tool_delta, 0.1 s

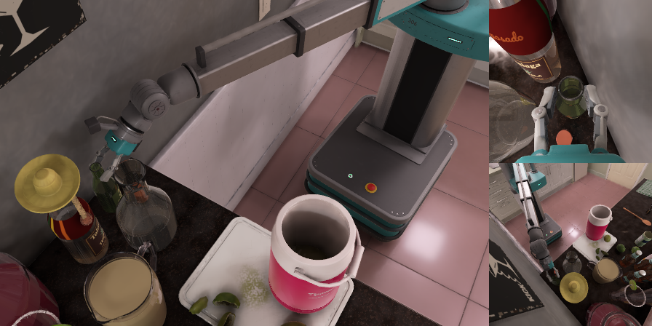R -329 835 574, -61 60 -52, -66 -1 76, 33. Camera 980, -1 82 58, 100 1 0

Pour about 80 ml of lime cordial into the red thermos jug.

R500500500500500500533
